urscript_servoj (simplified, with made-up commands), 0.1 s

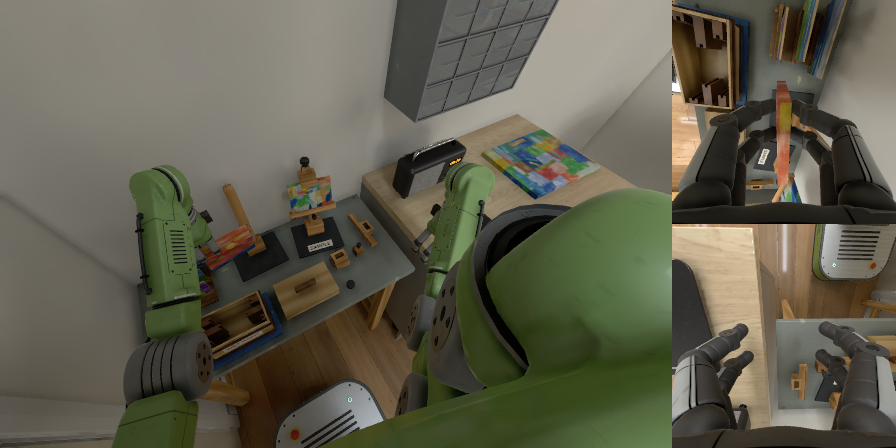R joints 48 -27 75 63 119 149 -21, 322 -470 195, -3 3 -100, -4 100 3, 79, tips 18 -47 147, 18 47 147, -18 47 147, -18 -47 147. L joints -13 11 50 54 124 140 -32, 586 89 243, 12 1 -99, 98 16 12, 10, tips 19 12 146, 18 -14 146, -18 -13 146, -18 12 146. Torso joints 804. Base. Camera 98 -37 862, 52 -28 -81, -47 -88 0
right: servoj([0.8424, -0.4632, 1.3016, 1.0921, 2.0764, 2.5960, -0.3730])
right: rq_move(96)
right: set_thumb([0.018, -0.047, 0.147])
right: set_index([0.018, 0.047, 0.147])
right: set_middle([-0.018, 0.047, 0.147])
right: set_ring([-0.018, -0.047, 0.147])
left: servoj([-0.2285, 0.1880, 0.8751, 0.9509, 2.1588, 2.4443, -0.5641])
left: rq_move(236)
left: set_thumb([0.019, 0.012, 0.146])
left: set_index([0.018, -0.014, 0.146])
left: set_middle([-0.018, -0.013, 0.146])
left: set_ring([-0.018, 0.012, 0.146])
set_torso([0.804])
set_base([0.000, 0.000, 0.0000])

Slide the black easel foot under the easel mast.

right: servoj([0.7273, -0.2961, 1.1932, 1.0424, 2.1017, 2.5829, -0.2424])
right: rq_move(95)
right: set_thumb([0.018, -0.048, 0.147])
left: servoj([-0.1382, 0.2804, 0.9338, 0.8419, 2.0946, 2.5302, -0.6525])
left: rq_move(255)
left: set_thumb([0.019, -0.009, 0.135])
left: set_index([0.018, 0.017, 0.129])
left: set_middle([-0.018, 0.018, 0.129])
left: set_ring([-0.018, -0.017, 0.129])
set_base([0.000, 0.000, 0.0001])
